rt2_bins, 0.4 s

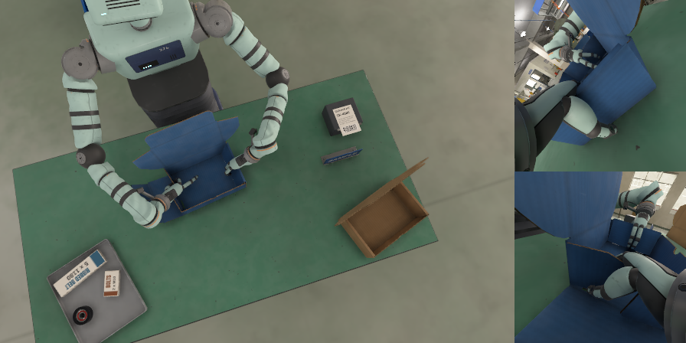R 491 -115 17, -54 4 -84, -5 100 8, 40, tips 15 29 105, 21 40 100, 4 123 91. L 522 120 22, 2 -14 -99, -12 98 -14, 44, tips 13 -11 105, 18 -68 106, 3 -68 105. Base. Camera 856 76 1259, -23 9 -97, 37 93 0

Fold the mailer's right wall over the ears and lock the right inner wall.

0 128 127 127 124 128 127 177 128 127 128 128 128 128 128 128 128 128 128 128 128 128 128 119 128 128 128 128 128 128 129 129 128 128 128 128
